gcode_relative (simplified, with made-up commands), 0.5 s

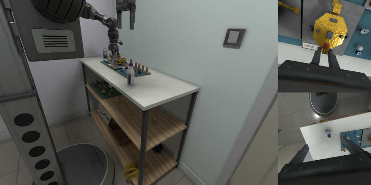R 380 -75 1160, 0 0 -100, 0 100 0, 110. L 530 371 902, -1 0 -100, -6 -100 0, 23. Camera -13 -721 1146, 55 71 -43, 80 -60 4

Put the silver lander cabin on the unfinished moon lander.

T1 G91 G1 X0.0 Y0.1 Z0.0
T2 G91 G1 X0.7 Y-1.5 Z28.8 A-0.1 B0.0 C-0.5 S58.5
